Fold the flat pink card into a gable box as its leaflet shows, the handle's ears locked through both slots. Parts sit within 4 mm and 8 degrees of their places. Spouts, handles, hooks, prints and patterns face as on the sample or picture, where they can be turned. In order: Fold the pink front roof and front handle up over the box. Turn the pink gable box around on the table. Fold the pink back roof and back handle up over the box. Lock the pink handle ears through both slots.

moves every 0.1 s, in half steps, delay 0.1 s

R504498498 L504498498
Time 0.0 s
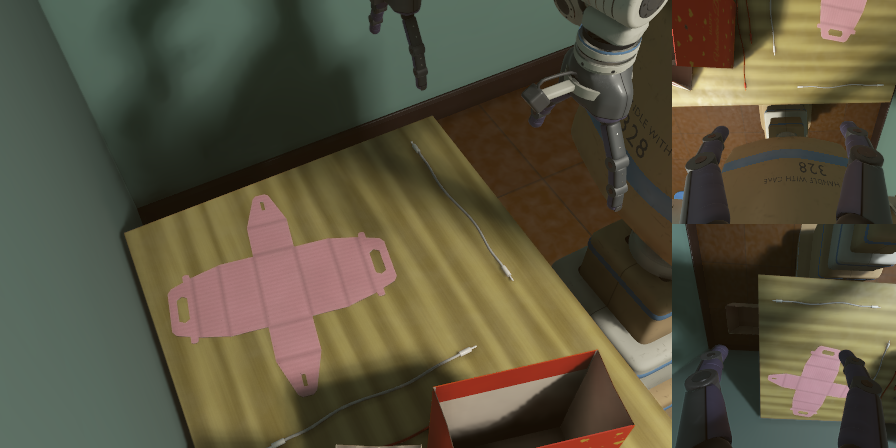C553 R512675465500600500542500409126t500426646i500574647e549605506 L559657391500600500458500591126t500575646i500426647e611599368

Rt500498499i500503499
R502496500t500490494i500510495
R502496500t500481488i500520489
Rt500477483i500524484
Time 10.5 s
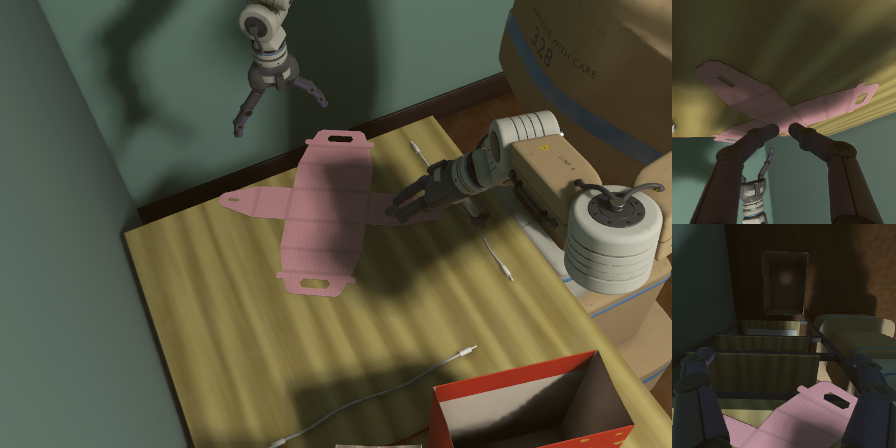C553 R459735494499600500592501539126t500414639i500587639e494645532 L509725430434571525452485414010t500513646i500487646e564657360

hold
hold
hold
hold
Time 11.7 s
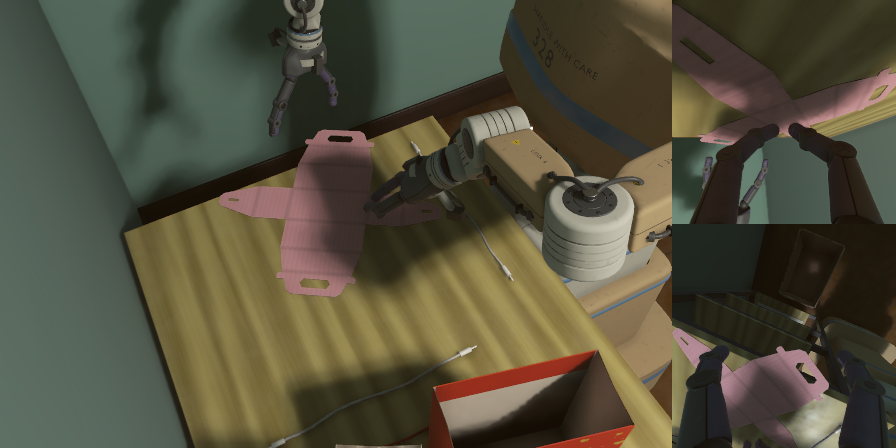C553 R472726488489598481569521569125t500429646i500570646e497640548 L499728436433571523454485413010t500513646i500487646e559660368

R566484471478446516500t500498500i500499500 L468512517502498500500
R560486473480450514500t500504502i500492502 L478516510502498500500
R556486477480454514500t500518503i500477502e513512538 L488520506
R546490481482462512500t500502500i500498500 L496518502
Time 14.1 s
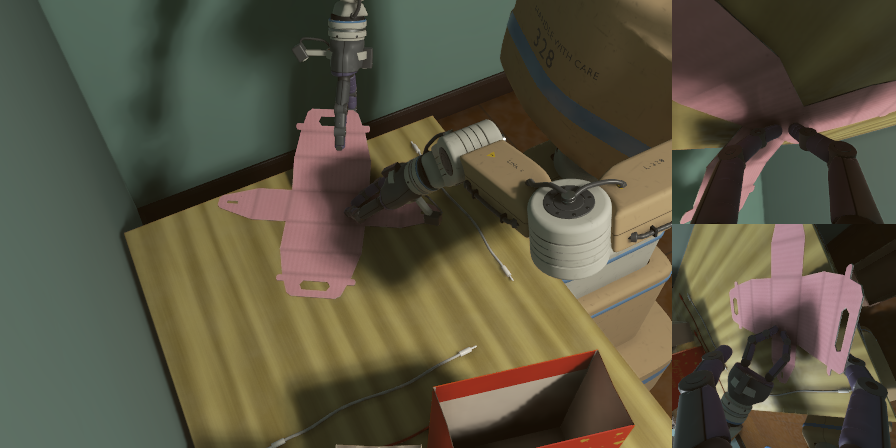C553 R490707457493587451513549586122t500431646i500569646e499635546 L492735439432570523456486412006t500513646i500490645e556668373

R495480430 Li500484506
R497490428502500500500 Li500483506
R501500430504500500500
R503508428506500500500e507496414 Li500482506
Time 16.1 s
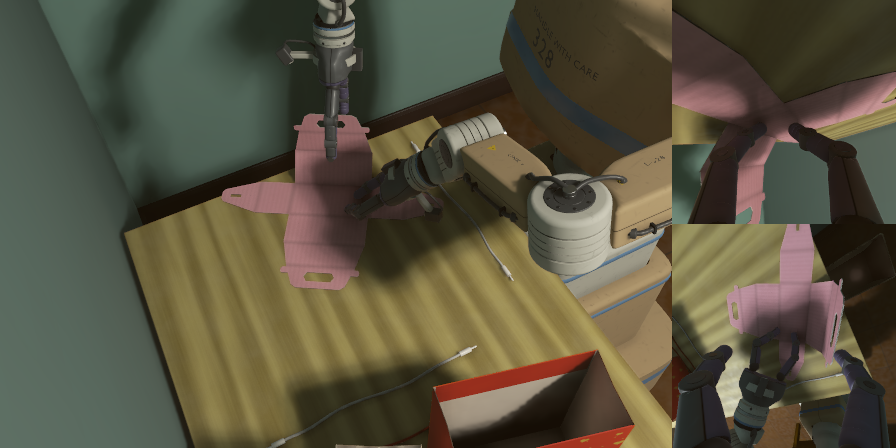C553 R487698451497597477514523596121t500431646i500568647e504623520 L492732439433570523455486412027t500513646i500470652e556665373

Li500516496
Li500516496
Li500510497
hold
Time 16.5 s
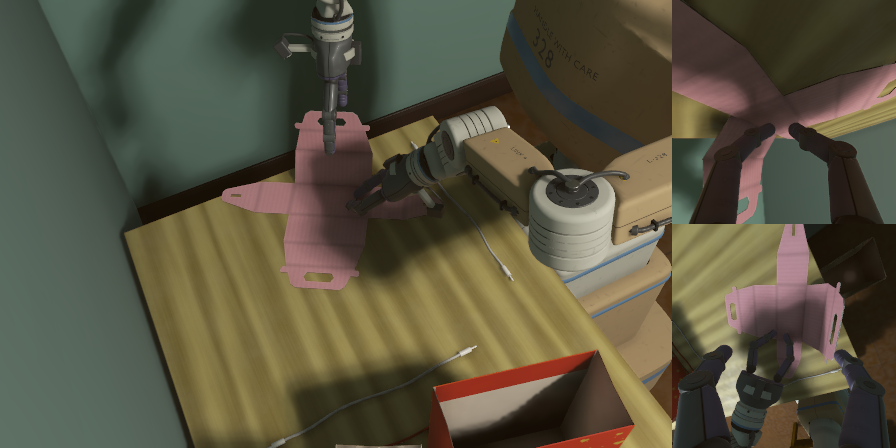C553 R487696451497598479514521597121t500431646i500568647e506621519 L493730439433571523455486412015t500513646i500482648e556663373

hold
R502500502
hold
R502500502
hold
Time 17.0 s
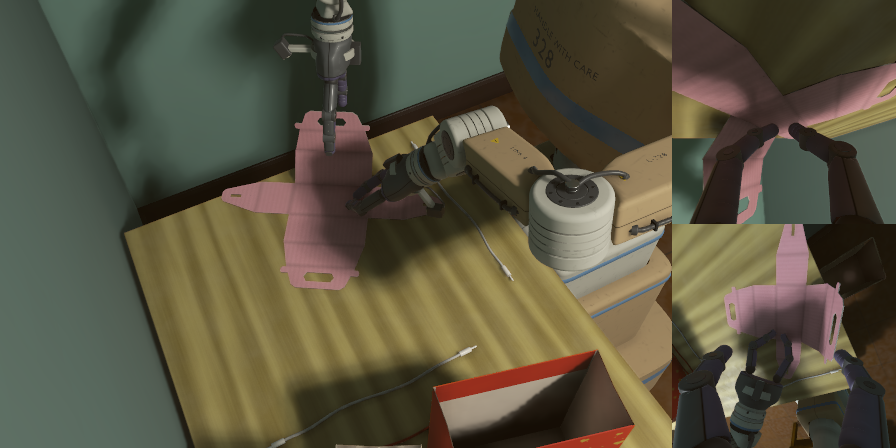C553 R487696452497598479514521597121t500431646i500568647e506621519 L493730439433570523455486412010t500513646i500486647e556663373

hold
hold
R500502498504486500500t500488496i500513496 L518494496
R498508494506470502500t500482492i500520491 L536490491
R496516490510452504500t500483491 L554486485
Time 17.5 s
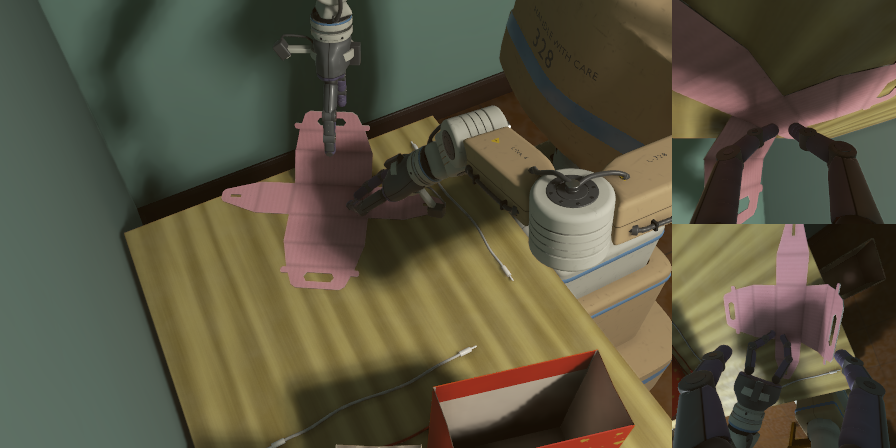C553 R487697452497598480510520597126t500428646i500571647e506621518 L494730439433570523455486412010t500513646i500486647e556662372

R492520490512438506500 L564484483500498500500
R490522488512430506500t500496498 L570484483
R488524488514428506500t500499500 L572484483498498500500
R490528488512432506500 L568484483
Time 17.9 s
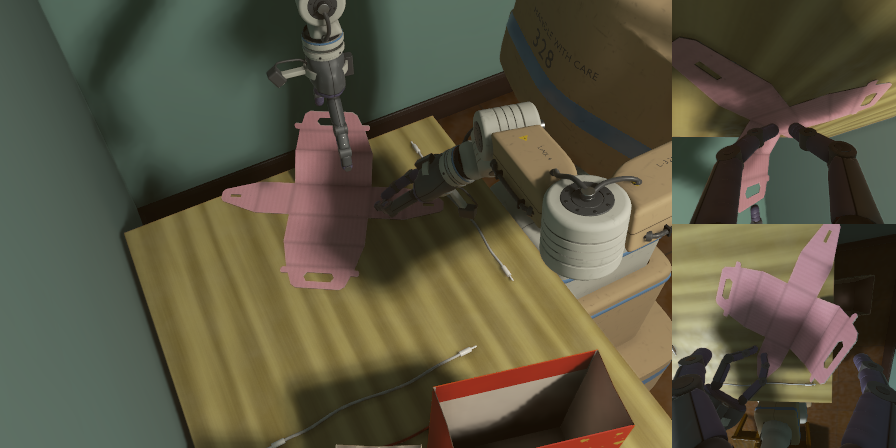C553 R485701450501599487475513596126t500412637i500587639e508621509 L505728436432570522456486411010t500513646i500486647e558660368

R492528490510442504500 L558486485
R494530494510450504500 L546490489
R496532494508460504500 L534492493
R498542496504472504500e490536476 L520494498
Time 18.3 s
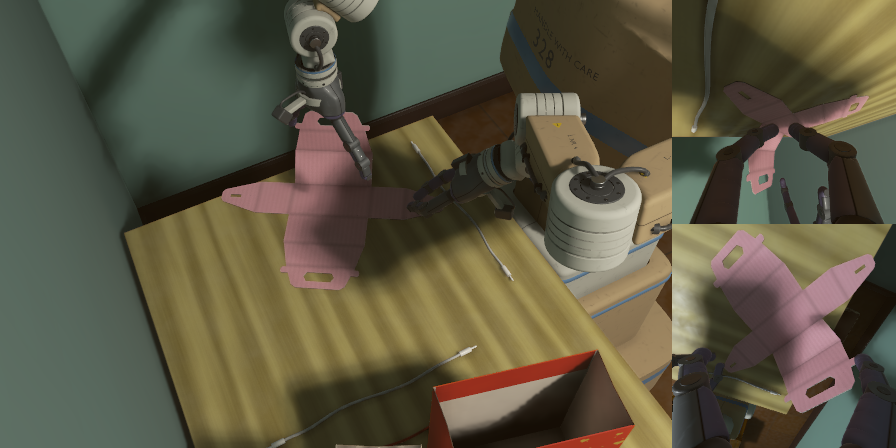C553 R482708447502600498430503571126t500411637i500588638e512624497 L519725432432570522456485411010t500513646i500486647e559655368

R498556498502482502500e480546484
R500574502502490502500
R500584502
R502578502e476562494
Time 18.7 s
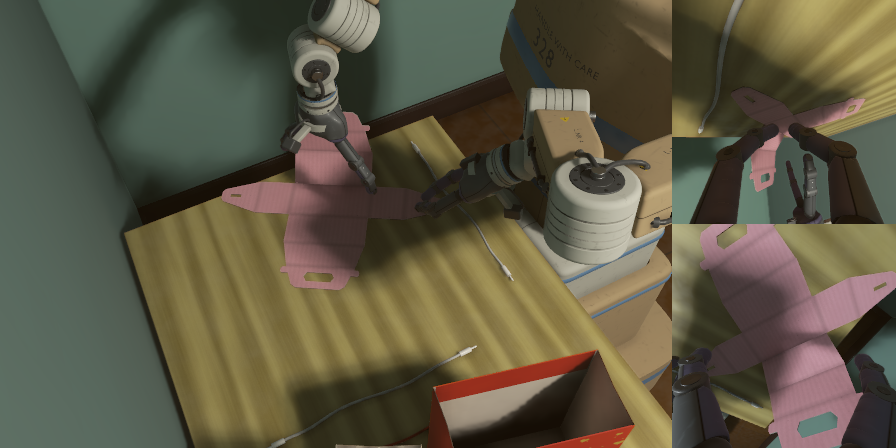C553 R481720447500600501420500559126t500411637i500588638e509632494 L521724431432570521456485411010t500513646i500486647e559653369

R502566502498502500500
R502548502
R504530502
R504520502
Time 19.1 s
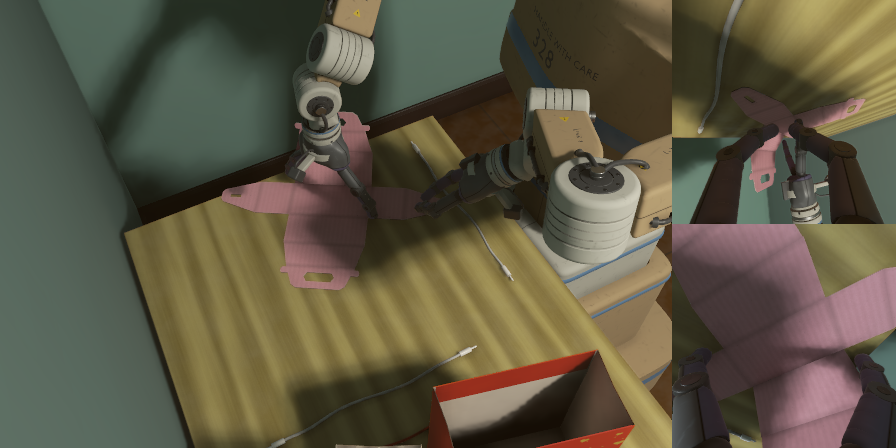C553 R481735447500600500420500560126t500411637i500588638e505642493 L521724431432570521456485411010t500513646i500486647e558653369

R502514502500502500500
R500506502500516500500
R500502500500532500500
R498502498500548500500
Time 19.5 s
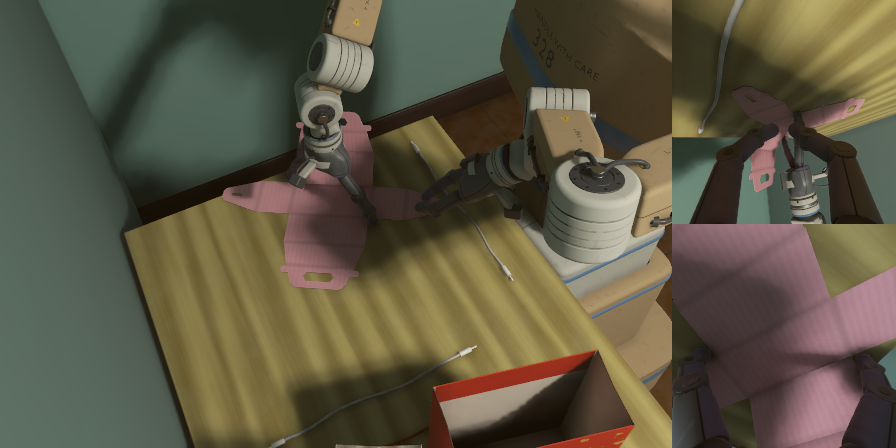C553 R481738447500600500421500561126t500411637i500589638e505645492 L521724432432570521456485411010t500513646i500486647e558653369

R496500498500558500500t500502501i500498501
R492500496500562500500i500497501
R492500496500564500500
R492500494500564500500t500502501i500497502
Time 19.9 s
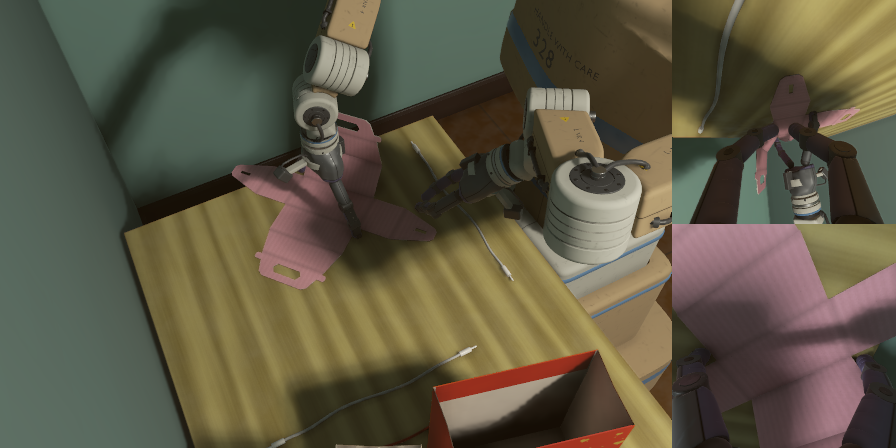C553 R480738446500600500452500588126t500410637i500590637e505648491 L521724432432570521456485411010t500513646i500486647e559653369

R490500494500564500500t500503501i500497502
R488500494500566500500
R490502494500566500500i500496502
R490500494500564500500t500501500
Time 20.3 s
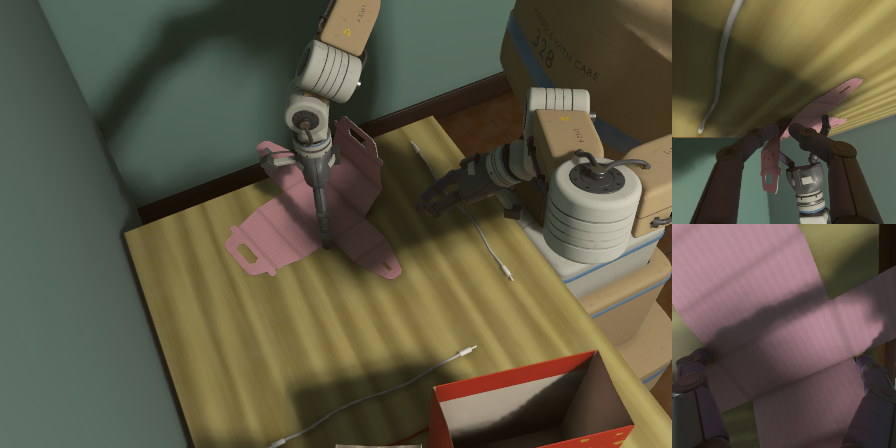C553 R477738444500600500495500600126t500412637i500589637e506652488 L521724431432570521456485411010t500513646i500486647e558653369

R490500494502564500500t500504502i500491505
R490500494500566502500t500509505i500483508e523524466
R492500492500564502500t500515507i500473510e520516476 Le502494496
R494502494500564500500t500514507e518516478
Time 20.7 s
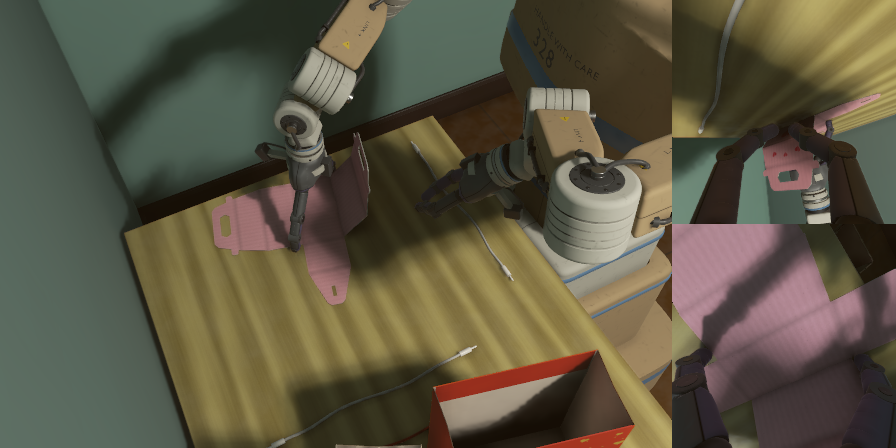C553 R474738442500600500541500591126t500413638i500587638e510656483 L521724431432570521456485411010t500513646i500486647e559653369

R494504496500564500500t500510505i500481508e516518482
R496504496500564500500i500481508e510512486
R498504496500564500500t500509504i500484507e508508494
R502506498500564500500t500507504i500487506
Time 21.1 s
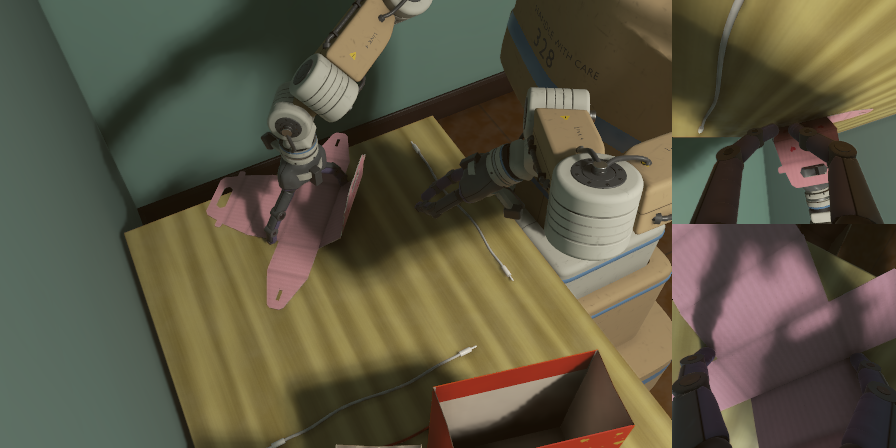C553 R472738440500600500577500564126t500415639i500584640e513657479 L521724431432570521456485411010t500513646i500486647e559652369

R504506500498566500500t500505502i500491504e500510498
R508504500498564500500t500503502i500494503e496502502
R510504502500566500500t500502501i500496502e498502500
R512504502500566500500t500501501i500497502e500504502
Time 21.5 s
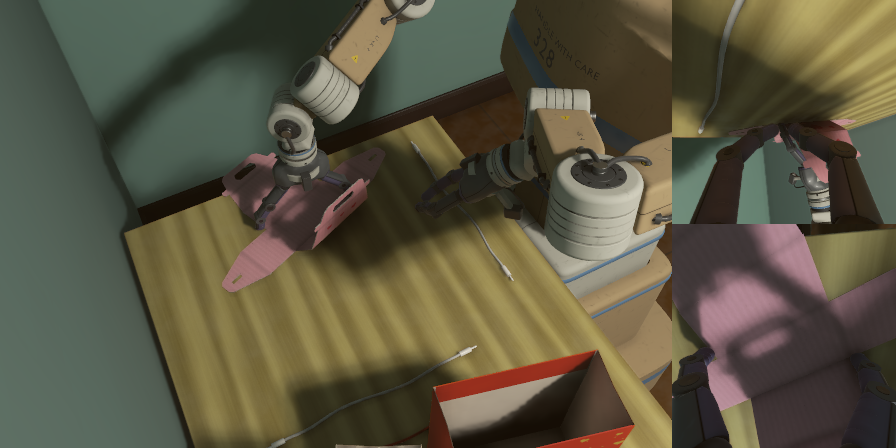C553 R472738440500600500597500524126t500414638i500584640e513657479 L521724432432570521456485411010t500513646i500486647e559652369

R516504504500564500500t500501501i500498501e496500506
R520504508500564500500t500501501i500499501e490496512
R524504508500562502500t500501501i500499501e486496516 L502498502
R524504508500558502500i500500501e484498518 L494500504500498500500
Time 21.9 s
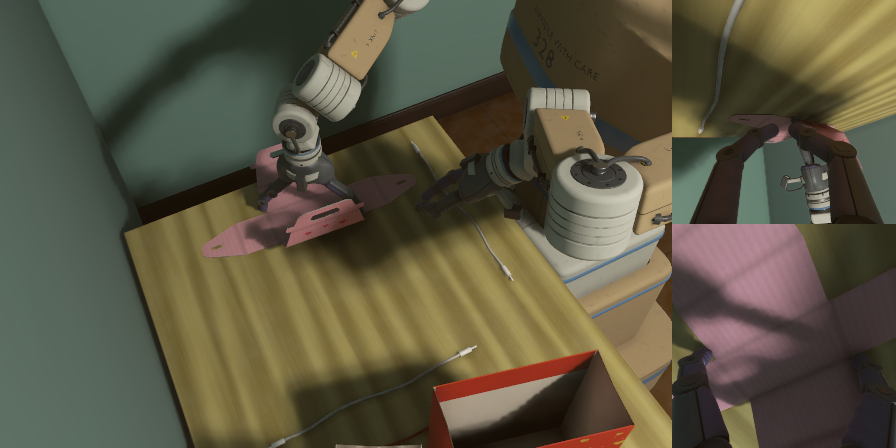C553 R474738440500600500598500478126t500412637i500585639e512656480 L521724432432570521456485411010t500513646i500486647e559652369

R524502508500550500500t500501500 L484502508
R522502508500540500500i500499500 L472504512
R518502506500532500500t500502501i500498501 L468506512500498500500
R512500504500518500500e498496506 L468506512
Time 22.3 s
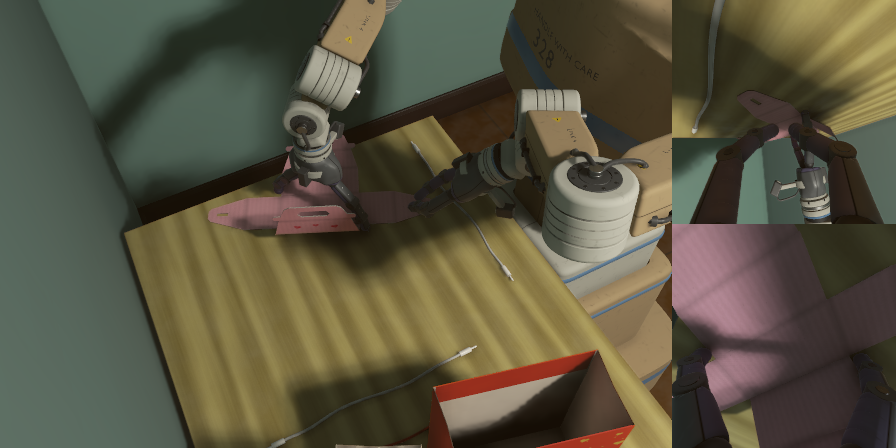C553 R478738442500600500584500446126t500411637i500587639e508654485 L517725433432571521457485411010t500513646i500486647e558654369

R508496502t500503502i500496502 L472504512
R506486502t500505503i500493504 L478502510
R506478502t500503502i500497502 L484502508
R504480504i500499500
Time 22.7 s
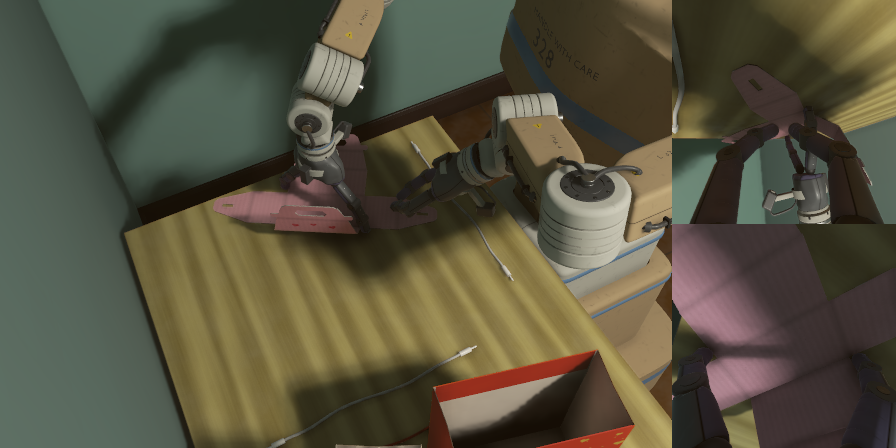C553 R479738442500600500580500440126t500412638i500586639e507653487 L511727435432571520458485411010t500513646i500486647e557657370

Rt500496498i500506497
L502496502
hold
hold
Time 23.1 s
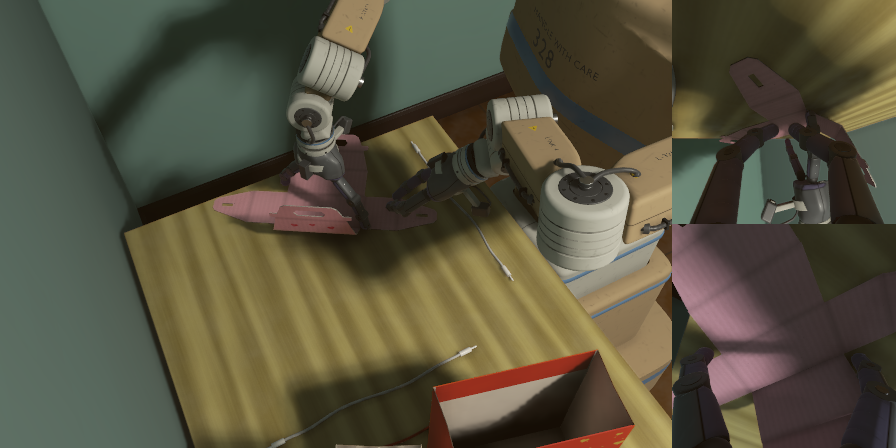C553 R479735442500600500579500439126t500412638i500586639e507651487 L510727435432571520458485411010t500513646i500486647e557658370

hold
hold
R504496504
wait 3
R506486510500488500500t500513508i500486508
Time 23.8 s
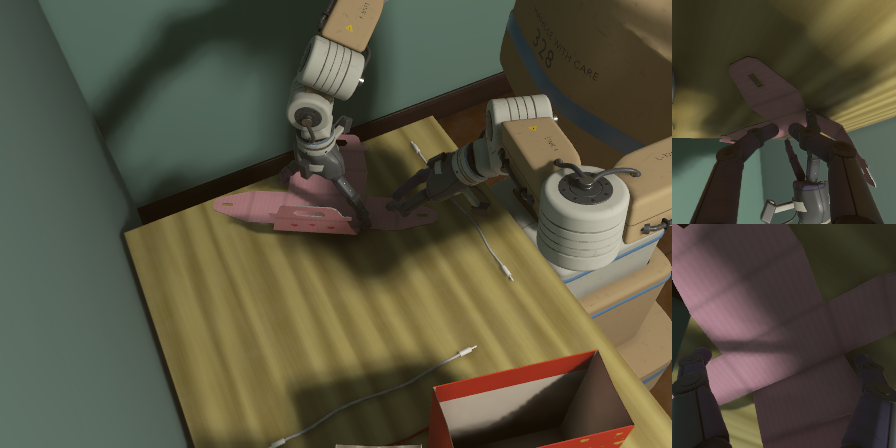C553 R479735442500600500579500439126t500411637i500588638e507651487 L509727435432571520458485411010t500513646i500486647e557658370

R510472518500474500500e492466522
R516456530500456500500t500513507i500487507
R517448540500442500500t500509503i500488503
R519458546500430500500t500507501i500489501
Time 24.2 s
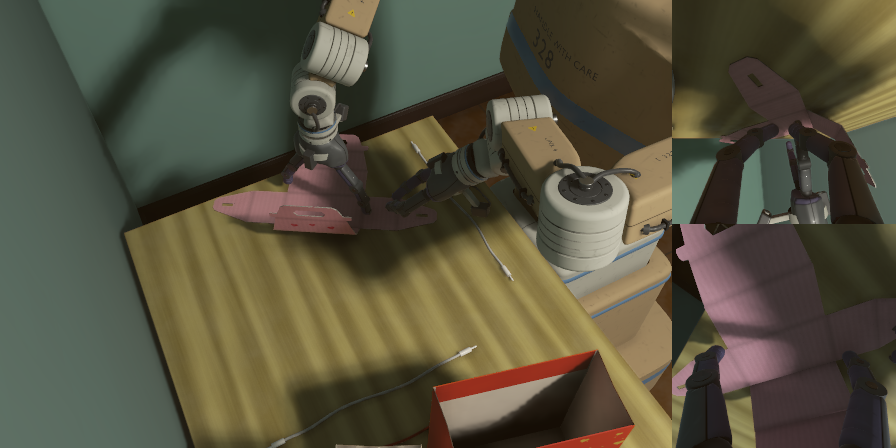C553 R481730445500600500589500455126t500424645i500576645e505644492 L509727435432571520458485411010t500513646i500486647e557658370

R521476550500424500500t500505500i500494500 L500498502
R521488552502422498500t500505500i500497500 L492500502
R521494550502422500500t500502500i500499500 L482500502
R519496550498420502500t500502500 L472502502
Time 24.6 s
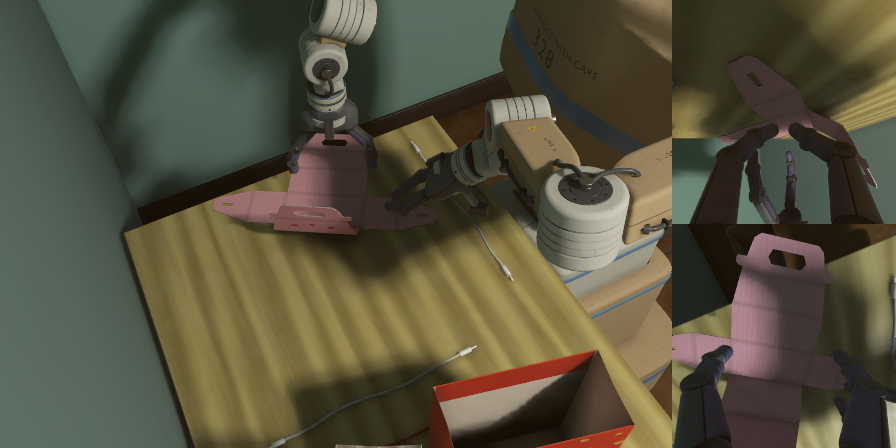C553 R484724455500600500600500508117t500432646i500566647e502635505 L509728435432571520458485411010t500513646i500486647e557658370

R519498548494422504500t500501501i500494501 L466502503
R517496546484426512500t500508502i500484502 L460502505500502500500
R513494542474430520500t500502500i500496501 L456502505
R513492540468434522500t500499499i500505499 L456504503500502500500
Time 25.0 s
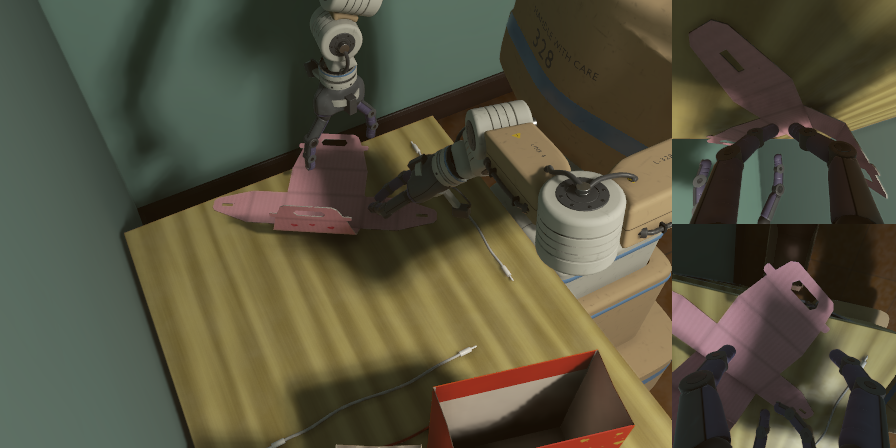C553 R488724465496600493579507561107t500436647i500560648e500631520 L501729436432571520457485411010t500513646i500486647e557661370

R511494536468438520500 L462504503
R510494530472444518500 L468508502
R508496526474452518500 L476512502
R508498522478460514500 L488516500
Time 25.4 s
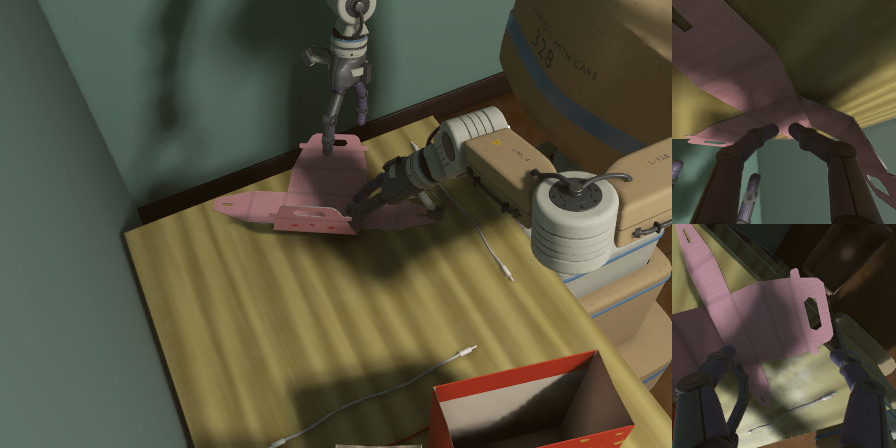C553 R490723473490594467541534585112t500435646i500564647e499634545 L492730437433571521457485411010t500513646i500486647e556663372

R508502518484468512500 L496516500
R506512512488474508500 L500514498
R504526508492482504500 L504510500
R502546504496492502500e492544512 L504508498
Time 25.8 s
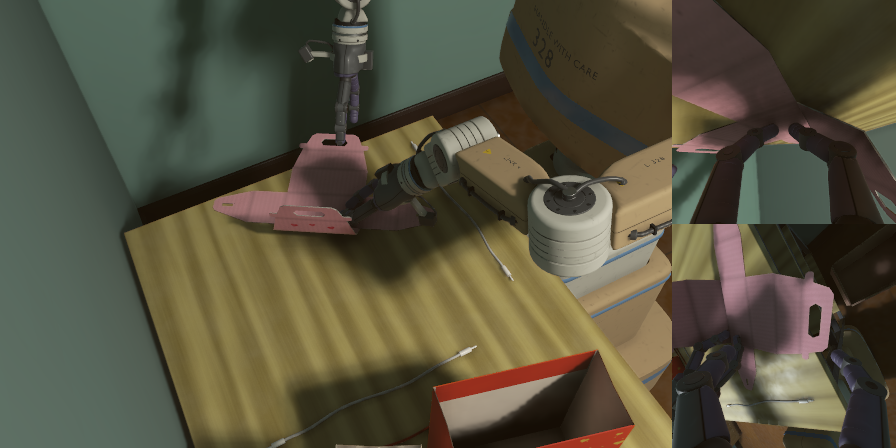C553 R491724476492588453516548586113t500435646i500564647e501641560 L490734437433571521457485411010t500513646i500486647e556666373

R502558498e484558496 L504506498
R500548486 L504510498
R498526478 L502512498
R500502476
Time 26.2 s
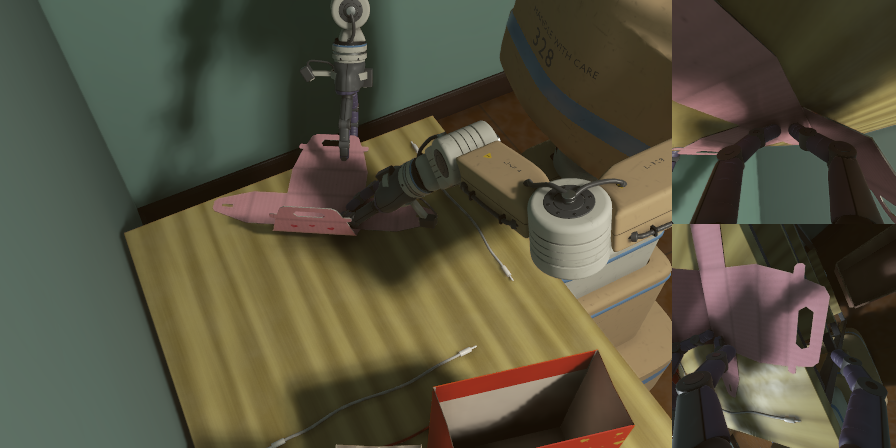C553 R490735476494587451512550586113t500435646i500564647e499651560 L490735437432570521457486411007t500513646i500489645e556667372

R500486480 Li500495503
R500468486 Li500494503
R500452490 Li500493504
R500440486 Li500492504
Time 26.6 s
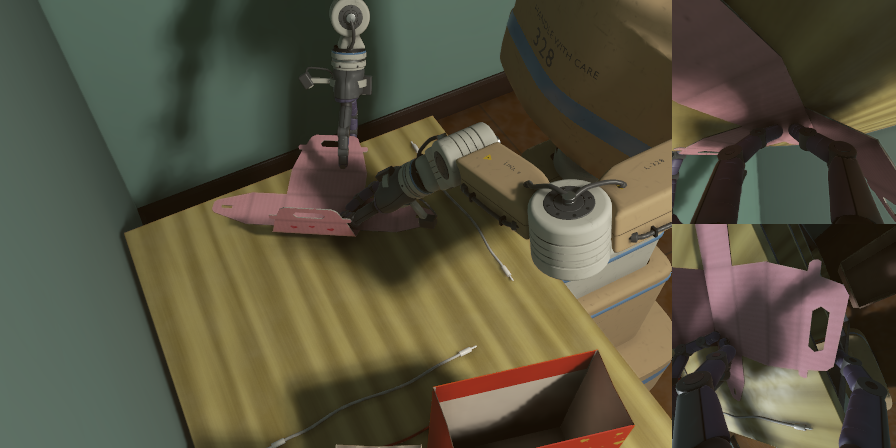C553 R490734472493587451512550586113t500435646i500564647e497649556 L490736437432570522457486411006t500513646i500491644e556667372

R500432480 Li500491504
R498430472 Li500490505
R497434466e504456472 L504508496i500489505
R497442456i500498501 Li500488505
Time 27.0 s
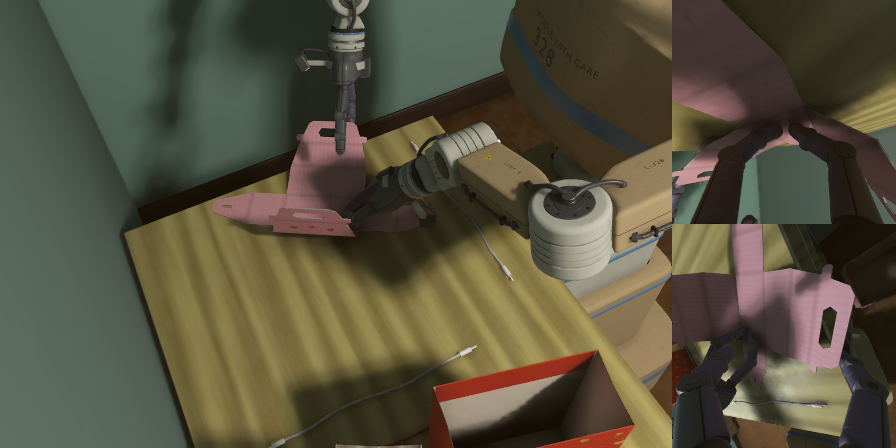C553 R489720468493587451512550586115t500435646i500566646e498642554 L490736437432570522457486411006t500513646i500491644e556667372

R497448450i500497501 Li500488505
R495456444 Li500487505
R493462438i500497501 Li500486506
R493472434i500497501
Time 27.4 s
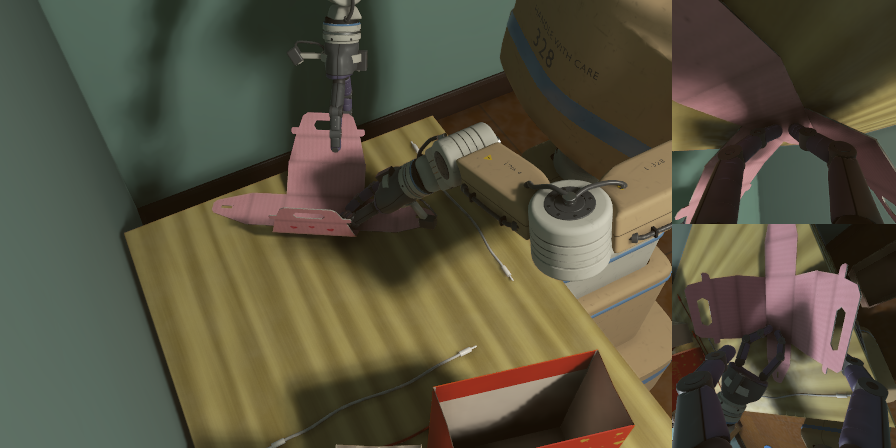C553 R488709458493587451512549586114t500435646i500566646e499634545 L490735437432570521457486411006t500513646i500491645e556667372

R495480432i500497501 Li500485506
R499490428502500500500 Li500484506
R501498428504500500500 L504510498498502498500
R503506428 Li500483506
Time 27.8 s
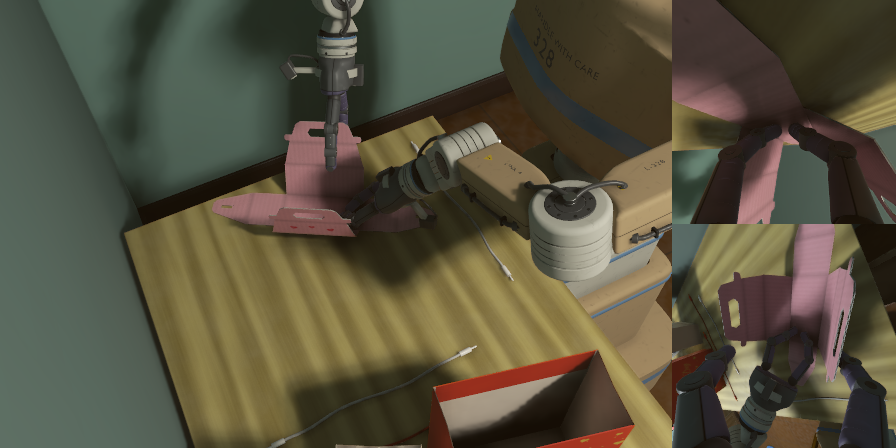C553 R487705443494587452512549587113t500435646i500564647e498632530 L490735437432570521457486411007t500513646i500490646e556667372

R501510432502500502500
R501520438504500502500i500499500 Li500482505
R501530448506500500500
R499534460506500500500 Li500481505
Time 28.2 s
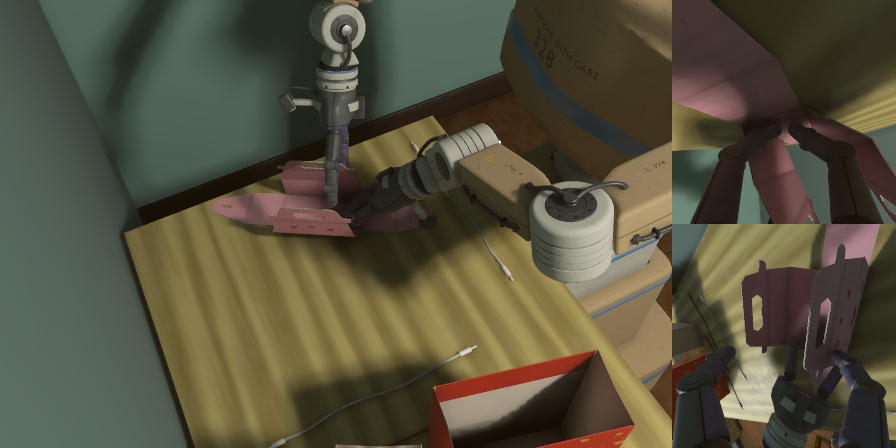C553 R486708428494589455512545588112t500435646i500564647e500633514 L490735437432570522456486411007t500513646i500489646e557667372

R500530474504500500500 L504512502
R500518486
R500506496500502500500 L504512502498500498500i500481505
hold
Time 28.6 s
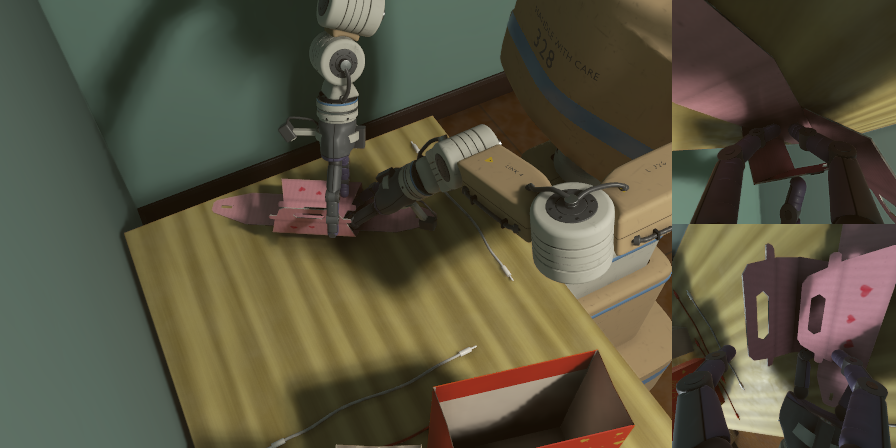C553 R486714422495591459512542590113t500435646i500564647e502637504 L490735437432570522456486411008t500513646i500489646e557667372

Li500480505
R500498502
hold
R498498502 Li500480505
R498500502i500500499
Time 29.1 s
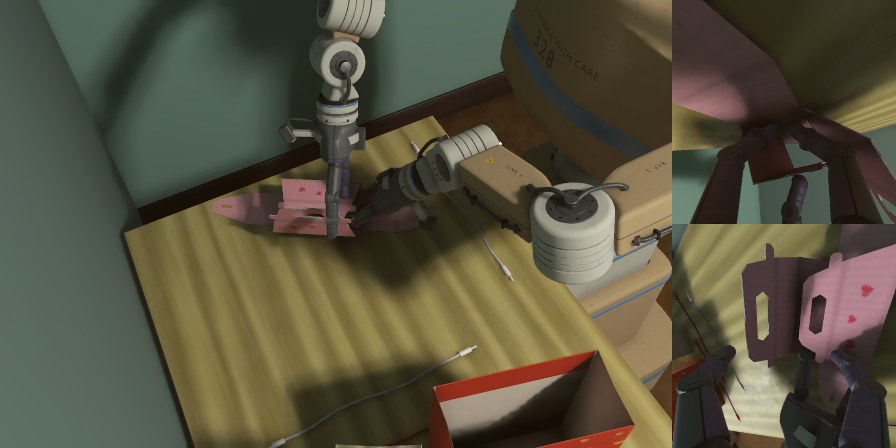C553 R486714422494591459513541590112t500435646i500563647e502637504 L490735436432570522457486411009t500513646i500488646e557667372

R498500502i500501500 Li500479505
hold
hold
hold
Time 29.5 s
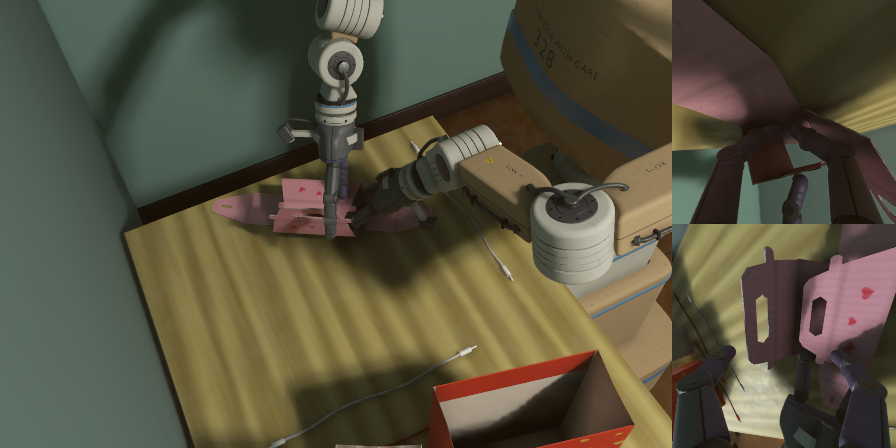C553 R486714422494591459513541590112t500435646i500563647e502637504 L490735436432570522457486411009t500513646i500488646e557667372

hold
R502494508508500500500i500502500 L506512504498494498500
R504492516520498498500 L506512504498488498500
R504492520526498496500 L508512506498484498500i500479505
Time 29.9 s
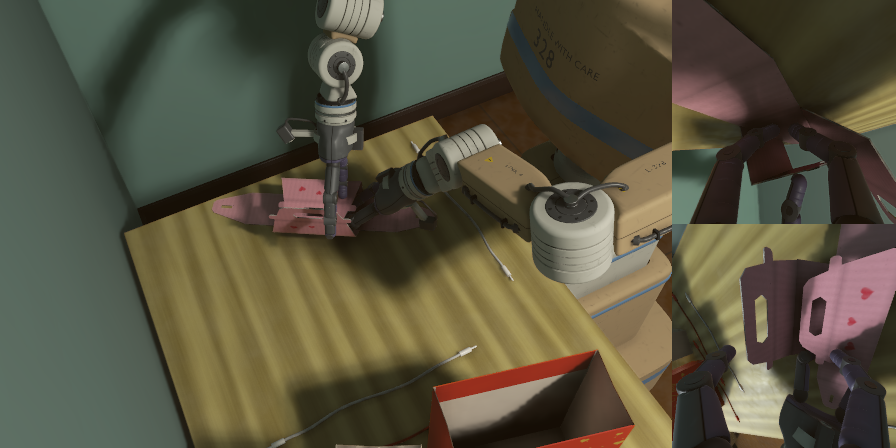C553 R485714423494592461513539591112t500435646i500563647e502636503 L490735436431570521458486410009t500513646i500487646e556667372

R504492524530500496500i500502499 L508512504498480498500
R504490526530500496500 L508512504498478496500e485506542
R506490528530500496500 L508512502498476496500i500481505
R505488534526500496500 L508514502498478498500i500482505
